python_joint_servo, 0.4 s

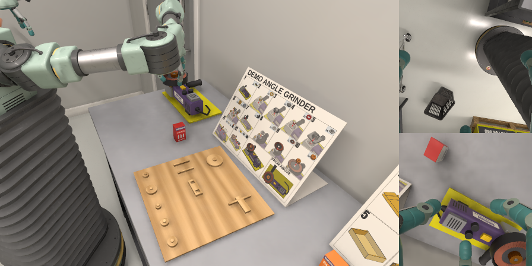R joints 116 76 -109 101 -123 118 117, 418 -481 214, 0 -1 -100, 67 74 0, 70, tips 0 -43 146, 37 22 147, -37 22 147. L joints 114 48 -82 116 -113 133 -67, 392 226 338, 0 0 -100, 0 -100 0, 142, tips 0 82 147, 71 -41 147, -71 -41 147. Torso joints 402. Base. Camera -439 -868 663, 75 25 -61, 31 -95 0
right.servo_j([2.033, 1.325, -1.895, 1.758, -2.141, 2.055, 2.039])
right.gripper.move(0.070)
right.move_thumb(0.000, -0.043, 0.146)
right.move_index(0.037, 0.022, 0.147)
right.move_middle(-0.037, 0.022, 0.147)
left.servo_j([1.994, 0.846, -1.439, 2.017, -1.969, 2.326, -1.176])
left.gripper.move(0.142)
left.move_thumb(0.000, 0.082, 0.147)
left.move_index(0.071, -0.041, 0.147)
left.move_middle(-0.071, -0.041, 0.147)
torso.move(0.402)
base.move(0.000, 0.000, 0.000)

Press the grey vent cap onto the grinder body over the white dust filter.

right.servo_j([2.036, 1.329, -1.894, 1.765, -2.140, 2.063, 2.038])
right.gripper.move(0.071)
right.move_middle(-0.038, 0.022, 0.147)
left.servo_j([1.993, 0.846, -1.439, 2.018, -1.969, 2.326, -1.175])
